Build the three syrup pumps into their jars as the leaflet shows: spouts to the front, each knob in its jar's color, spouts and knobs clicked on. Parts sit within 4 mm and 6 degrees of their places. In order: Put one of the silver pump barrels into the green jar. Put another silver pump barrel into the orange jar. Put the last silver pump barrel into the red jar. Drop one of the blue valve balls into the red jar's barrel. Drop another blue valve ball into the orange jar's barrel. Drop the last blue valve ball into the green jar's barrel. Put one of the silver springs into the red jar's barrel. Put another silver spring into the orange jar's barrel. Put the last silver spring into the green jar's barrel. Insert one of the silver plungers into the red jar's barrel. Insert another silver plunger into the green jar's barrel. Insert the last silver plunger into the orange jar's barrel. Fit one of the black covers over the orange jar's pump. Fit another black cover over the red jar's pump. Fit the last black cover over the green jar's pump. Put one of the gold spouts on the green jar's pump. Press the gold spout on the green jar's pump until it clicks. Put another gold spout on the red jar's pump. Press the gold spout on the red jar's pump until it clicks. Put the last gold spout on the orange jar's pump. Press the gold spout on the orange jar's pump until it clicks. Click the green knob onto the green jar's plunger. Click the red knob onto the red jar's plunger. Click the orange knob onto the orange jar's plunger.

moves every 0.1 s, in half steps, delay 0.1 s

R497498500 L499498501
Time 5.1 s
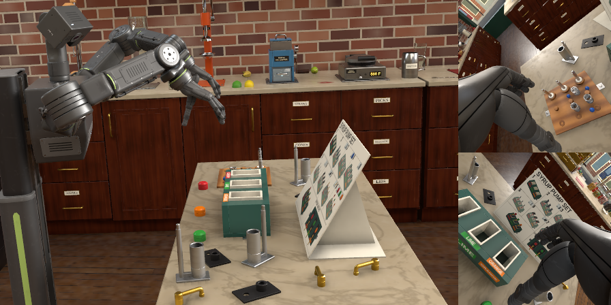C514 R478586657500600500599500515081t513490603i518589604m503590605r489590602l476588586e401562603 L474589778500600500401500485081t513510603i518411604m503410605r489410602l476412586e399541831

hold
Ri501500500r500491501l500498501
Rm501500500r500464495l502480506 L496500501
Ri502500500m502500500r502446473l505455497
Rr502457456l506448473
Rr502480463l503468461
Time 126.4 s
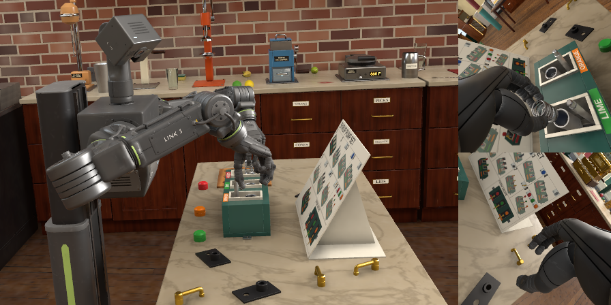C514 R508602566500600500587500550041t513512605i520566606m505566605r492534555l482532550e426583521 L509625686499600500469500595019t512477604i521445605m505446605r492464547l482465543e467597771

hold
hold
hold
hold
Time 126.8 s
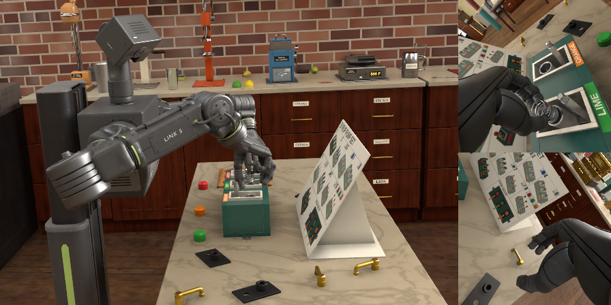C514 R508602566500600500587500550041t513512605i520566606m505566605r492534555l482532550e426583521 L509630686499600500469500595019t512477604i521445605m505446605r492464547l482465543e466599771

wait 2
L499502499
L499506499i498507498
L500510497
L501512499
L501514499
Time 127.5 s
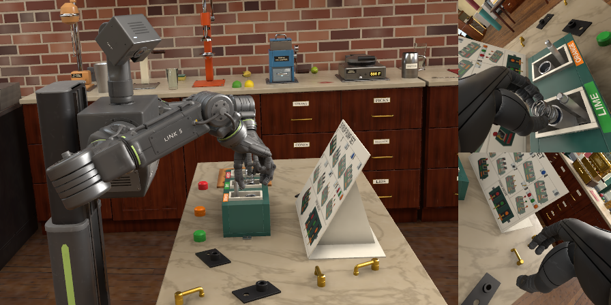C514 R508602566500600500587500550041t513512605i520566606m505566605r492534555l482532550e426583521 L509631685499600500469500595019t512477604i520445605m505446605r492464547l482465543e466599771

L500514500
L497514500
L499514501
L499514501
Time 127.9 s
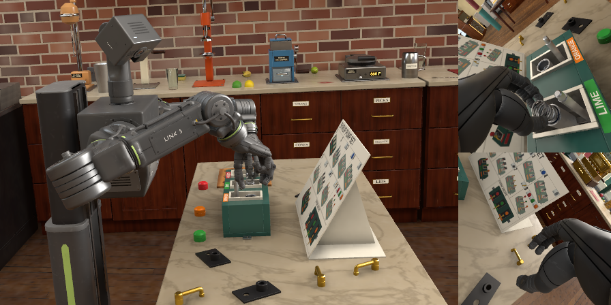C514 R508602566500600500587500550041t513512605i520566606m505566605r492534555l482532550e426583521 L509634685499600500469500595019t512477604i520445605m505446605r492464547l482465543e466600771

L499514501
L499512501
L497508500
hold
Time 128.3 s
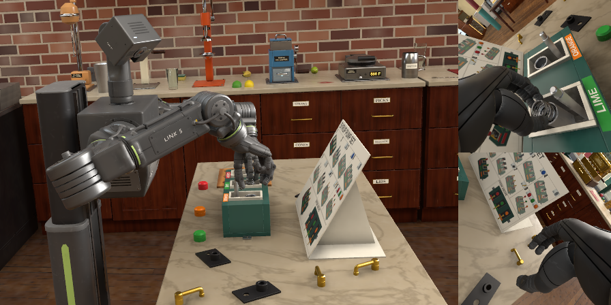C514 R508602566500600500587500550041t513512605i520566606m505566605r492534555l482532550e426583521 L509636685499600500469500595019t512477604i520445605m505446605r492464547l482465543e466601771

hold
hold
L499500501t501491498i499506499m500503499
Lt500497500i500502500m500501500
Lt500501500i500499500m500499500
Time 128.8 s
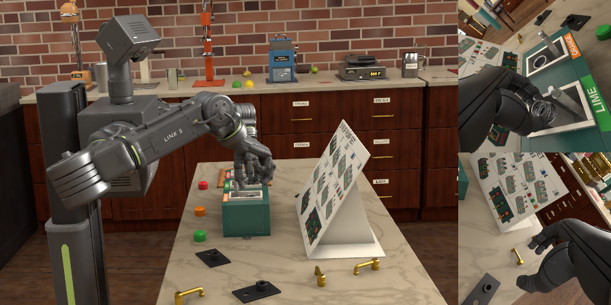C514 R508602566500600500587500550041t513512605i520566606m505566605r492534555l482532550e426583521 L509637685499600500469500595019t512477604i520445605m505446605r492464547l482465543e466601771

Lt500501500i500499500m500499500
Lt500501500i500498500m500498500
Lt500502500i500497500m500497500
Lt500504500i500495500m500495500r500501501l500500501
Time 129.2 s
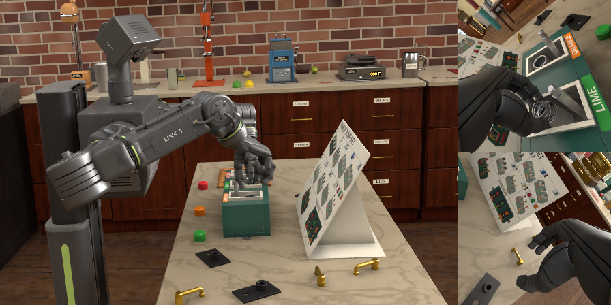C514 R508602566500600500587500550041t513512605i520566606m505566605r492534555l482532550e426583521 L509637685499600500469500595023t511479605i520443606m505444605r492464547l482465543e466601771

Lt501504500m500495500r500501504l500501503
Lr500501503
Lt501501500r500501506l501502503
Lr500501504l501501503
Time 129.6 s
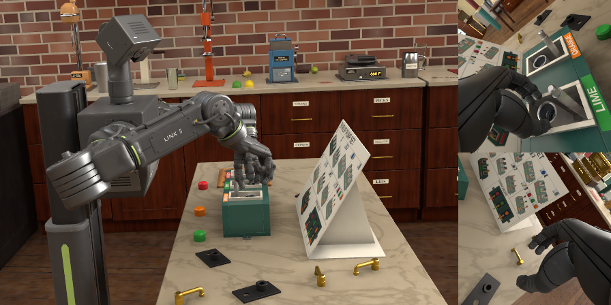C514 R508602566500600500587500550041t513512605i520566606m505566605r492534555l482532550e426583521 L509637685499600500469500595031t512483605i520439606m505439605r492465550l482466546e466601771

Lr500501504
Lr500500502
Ll500500502
hold
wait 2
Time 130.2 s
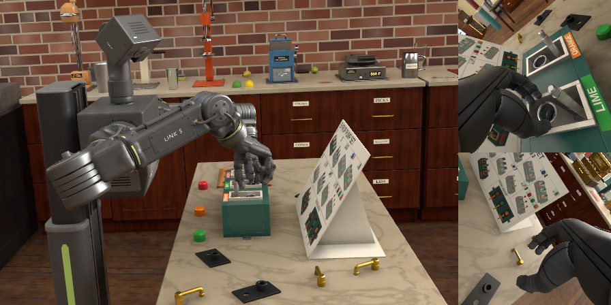C514 R508602566500600500587500550041t513512605i520566606m505566605r492534555l482532550e426583521 L509637685499600500469500595032t512483604i520438606m505439605r492466555l482467550e466601771

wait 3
L500488517500498500500t500499500i500501500
L501476535500494500500t501494499i499504499m500503499r500500499l500500499
L504474571500488500500t500498500i500503500m500502500r500500501l501500500
L508480603501482499500t500498500m500501500r499500500
L510488626501478499500t500495499i500503499m500502499r500500499l500500499
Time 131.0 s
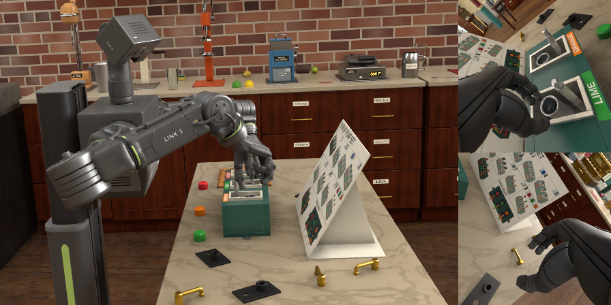C514 R508603566500600501587500550041t513512605i520566606m505566605r492534555l482532550e426583521 L510634692499600500465500594026t513480604i520441605m505441605r492466556l482467550e458597775

L512492639500476500500t500499500i500501500m500501500r500500499l499500500
L512496642500474500500t500496500i500503500m500502500l500500499
L513498643500474500500t500502501i500499501m500500501r500500501l500500501
L513496643501474499500t500498500i500501500m500501500
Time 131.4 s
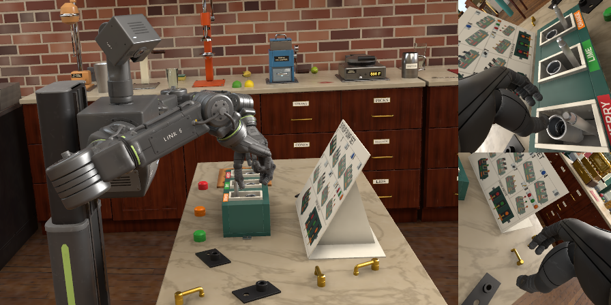C514 R508602566500600501587500550041t513512605i520566606m505566605r492534555l482532550e426583521 L512633714500600499452500588022t513477604i520443605m505442605r492466555l482467549e441589780

L513496643501474499500t500502500i500499500
L512496642501474499500
L512498642503474500500e459486501
L512498642501474501500
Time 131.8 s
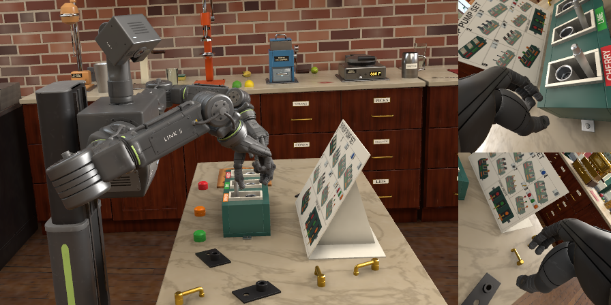C514 R508602566500600501587500550041t513512605i520566606m505566605r492534555l482532550e426583521 L515632735500600499441501581023t513478604i520443605m505443605r492466556l482467550e433585780

L512496642501474501500
L513496643500474500500
L512496642501474499500
L512498642501476499500
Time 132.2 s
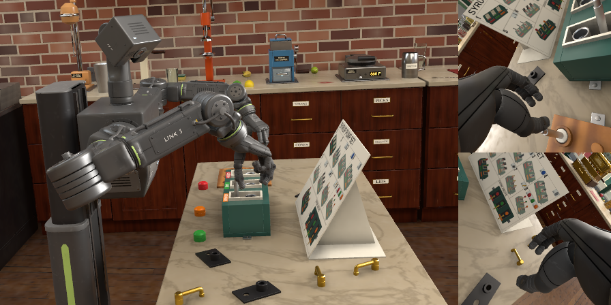C514 R508602566500600501587500550041t513512605i520566606m505566605r492534555l482532550e426584521 L517632759500600499430501571024t513479604i520443605m505443605r492466556l482467550e429584780

L513498640503474500500
L513498637503476500500
L512498628503476500500
L509498605503480500500
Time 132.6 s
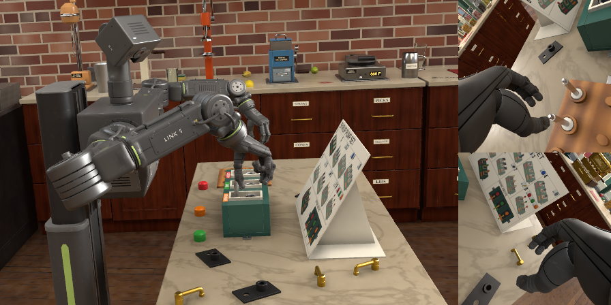C514 R508602566500600500587500550041t513512605i520566606m505566605r492534555l482532550e426584521 L519631782500600499420501560024t513479604i520443605m505443605r492466556l482467550e431585780

L507498577503486500500
L503498544503492500500
hold
hold
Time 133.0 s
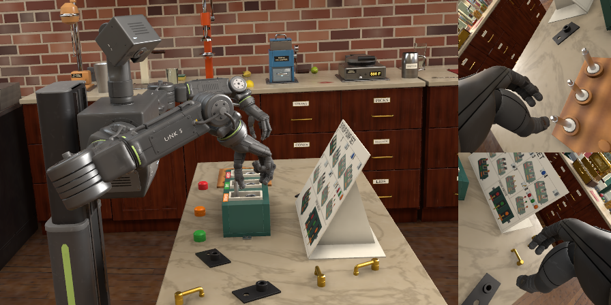C514 R508602566500600500587500550041t513512605i520566606m505566605r492534555l482532550e426583521 L521631797500600500415500553024t513479604i520443605m505443605r492466556l482467550e436587780

hold
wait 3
L500498497
hold
hold
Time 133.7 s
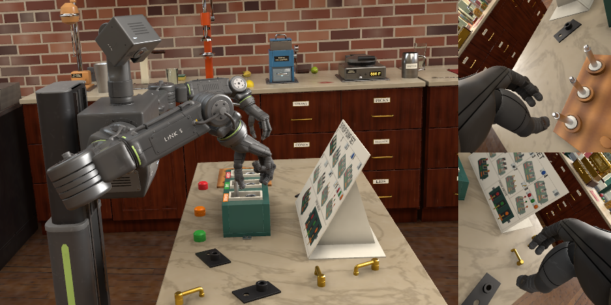C514 R508602566500600500587500550041t513512605i520566606m505566605r492534555l482532550e426584521 L521631798500600500415500552024t513479604i520443605m505443605r492466556l482467550e436587780

hold
L497514497
L497532497
L497552497
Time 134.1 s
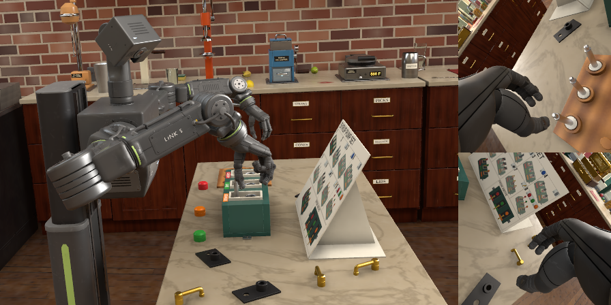C514 R508602566500600500587500550041t513512605i520566606m505566605r492534555l482532550e426584521 L521632798500600500415500552024t513479604i520443605m505443605r492466556l482467550e436587780

L499562499497500500500
L497560500
L497550500
L497530500
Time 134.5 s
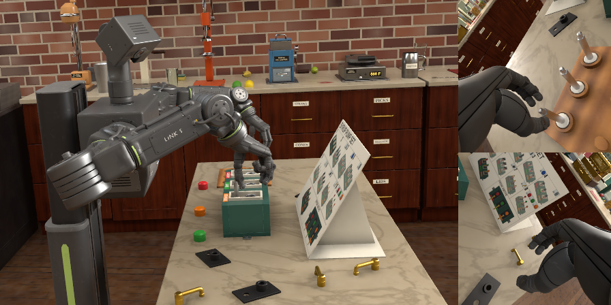C514 R508602566500600500587500550041t513512605i520566606m505566605r492534555l482532550e426584521 L521642798500600499415500553024t513479604i520443605m505443605r492466556l482467550e437588780

hold
hold
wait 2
Lt500495500i500505500m500504500
hold
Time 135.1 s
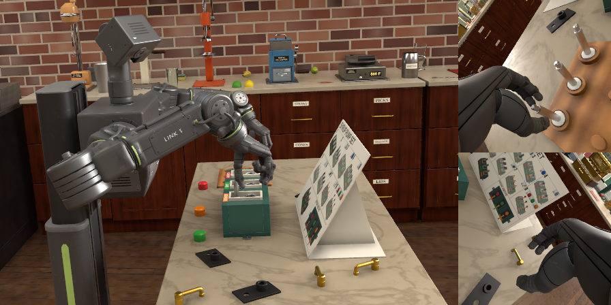C514 R508602566500600500587500550041t513512605i520566606m505566605r492534555l482532550e426583521 L521645798500600499415501552024t513479604i520443605m505443605r492466556l482467550e438589780

Li500505500m500504500
Lt500496500i500506500m500504500
Lt500496500i500505500m500504500
Li500506500m500504500
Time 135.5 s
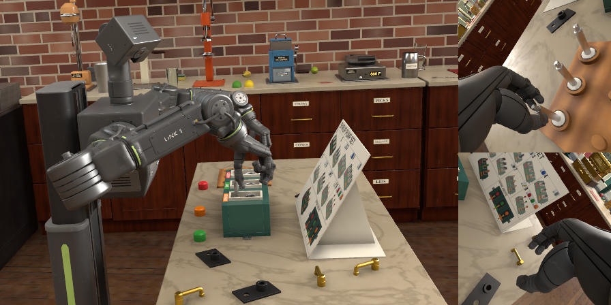C514 R508602566500600500587500550041t513512605i520566606m505566605r492534555l482532550e426584521 L521645798500600499415501552013t513474604i520449606m505447605r492466556l482467550e438589780

Lt500496500i500506500m500504500
Lt500501500i500506499m500504500
Lt500501500i499501499m500504500
hold
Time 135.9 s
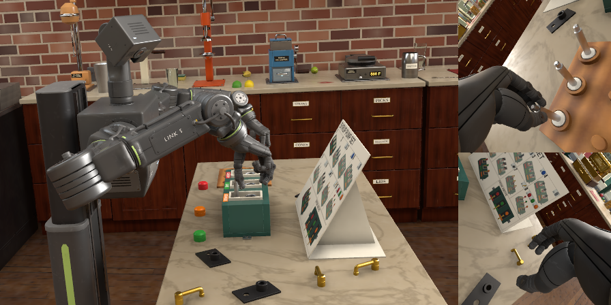C514 R508602566500600500587500550041t513512605i520566606m505566605r492534555l482532550e426584521 L521645798500600499415501552006t513472605i521454606m505452605r492466556l482467550e438589780

Lt501492498i499503499m500500499r500500499
Lt501488497i499506499m500501499r500500497l501500498
Lt501491498i499505499m500500499
Lm500502499
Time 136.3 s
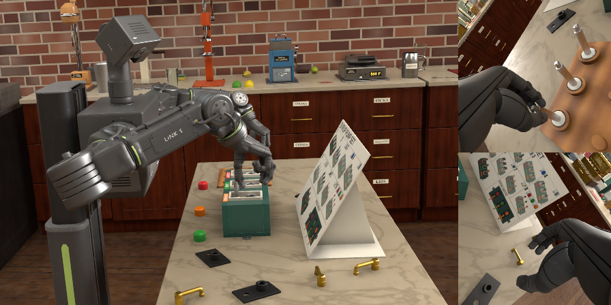C514 R508602566500600500587500550041t513512605i520566606m505566605r492534555l482532550e426584521 L521645798500600499415501552005t513471604i520454606m505453605r492466555l482467550e438589780

Li499505498r500500498l500500498
Lr500500498
hold
Lm500503499r500499498l501499498
L499496499
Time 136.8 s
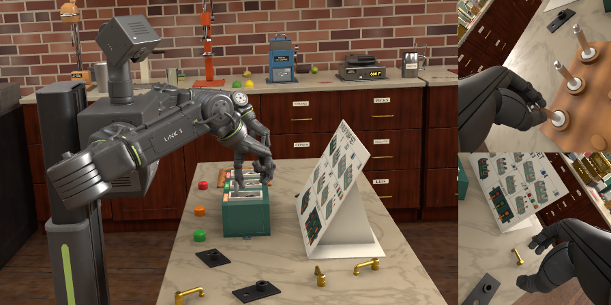C514 R508602566500600500587500550041t513512605i520566606m505566605r492534555l482532550e426584521 L521645798500600499415501552005t513471604i521455606m505452605r492466551l482467546e438589780

L499480499r500499498
L497456497t501492498l500499499
L496424493m500504498
L495398483501502499500r500499499l500499499
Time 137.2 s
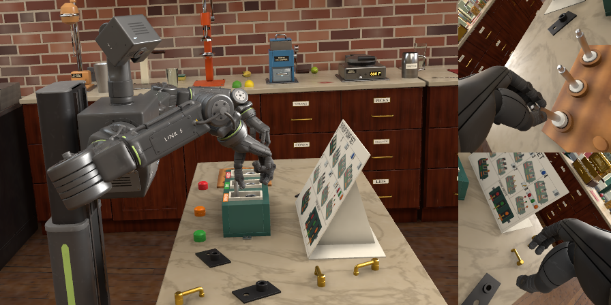C514 R508602566500600500587500550041t513512605i520566606m505566605r492534555l482532550e426584521 L521641797500600499415500552004t512471605i521455606m505452605r492465549l482466545e437588780

L492388460501508499500t501491497i498505498r500499499l500500499
L490392435500516500500r500499498
L488412409500522500500l500500499
L485432389500526500500i499506498
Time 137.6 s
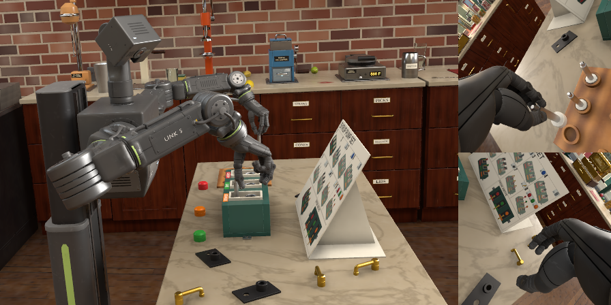C514 R508602566500600500587500550041t513512605i520566606m505566605r492534555l482532550e426584521 L520624790501600500418501557004t512471604i520455606m505453605r492464548l482465544e434585780

L484454377500530500500
L481472368499532501500
L481486365499532501500
L480496364499532501500
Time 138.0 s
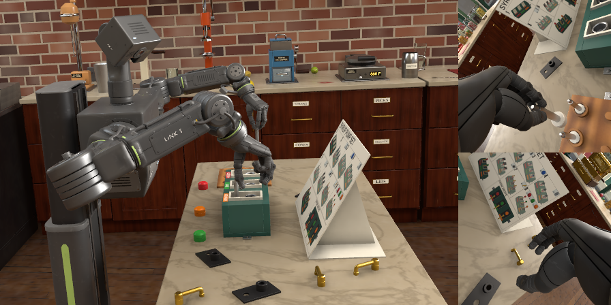C514 R508602566500600500587500550041t513512605i520566606m505566605r492534555l482532550e426584521 L518616771500600501428500569004t512470604i521455606m505453605r492464547l482465543e430583780

L481502362499532501500
L481504362497534500500
L481504365497532500500
L481506368497532500500
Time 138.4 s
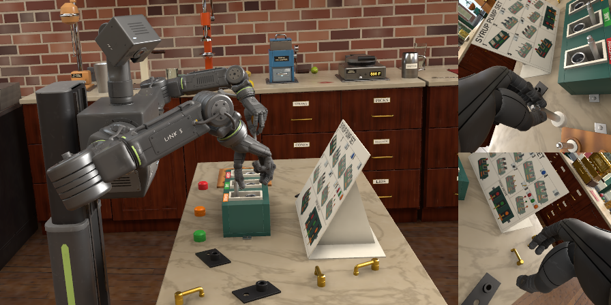C514 R508602566500600500587500550041t513512605i520566606m505566605r492534555l482532550e426584521 L515617748500600501442499581004t512470604i521456606m505453605r492464547l482465543e431583780

L483506372499530501500
L482508378499530501500
L482508384499528501500
L484510391497526500500
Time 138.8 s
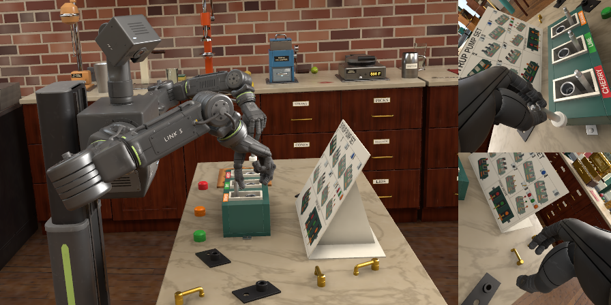C514 R508602566500600500587500550041t513512605i520566606m505566605r492534555l482532550e426584521 L512618728500600501456499590004t512470604i521456606m505453605r492464547l482465543e438586780

L486514413499520499500
L490518438499516499500e535514496
L492514466e520506498
Lt502494498i499503499e510500499
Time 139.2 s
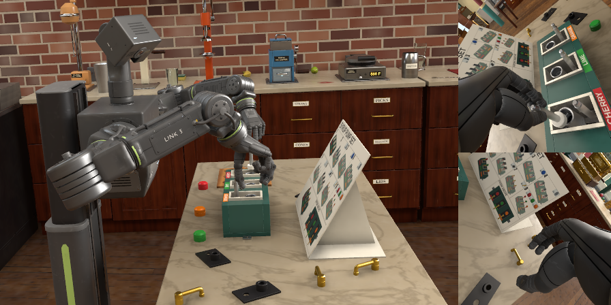C514 R508602566500600500587500550041t513512605i520566606m505566605r492534555l482532550e426583521 L510621713500600501468499595004t512470604i521456606m505452605r492464547l482465543e447590779

Lr500500501
Ll500500501
Lm499503499
hold
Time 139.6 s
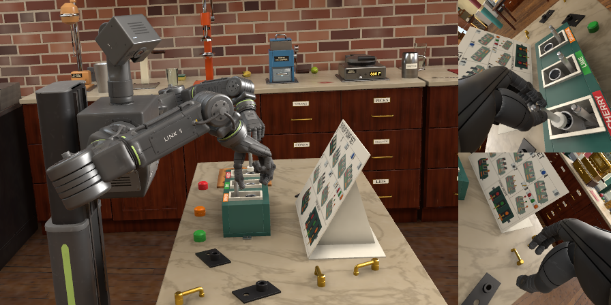C514 R508602566500600500587500550041t513512605i520566606m505566605r492534555l482532550e426583521 L510621713500600501468499595004t513471604i521455606m505453605r492464548l482465544e447590779

hold
hold
L499500501
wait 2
Lt500494499r500500501
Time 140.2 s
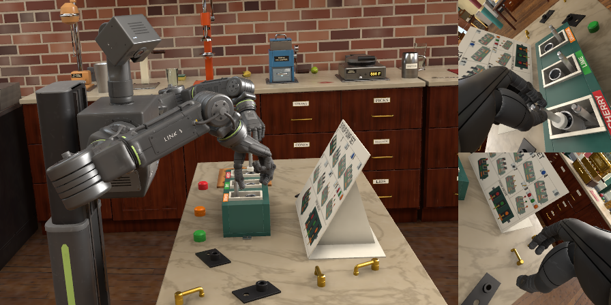C514 R508602566500600500587500550041t513512605i520566606m505566605r492534555l482532550e426583521 L510621713500600501468500595004t514471604i521455606m504453605r492464548l482465544e447590779

hold
hold
L496500501496500501500
L494504503491500503500
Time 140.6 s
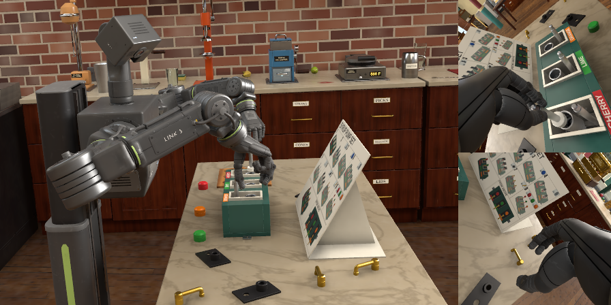C514 R508602566500600500587500550041t513512605i520566606m505566605r492534555l482532550e426583521 L510621713500600500468500595004t513470605i521455606m504453605r492464549l482465544e446590779

L493508504489500503500
L494512503
L496514501
L497514500
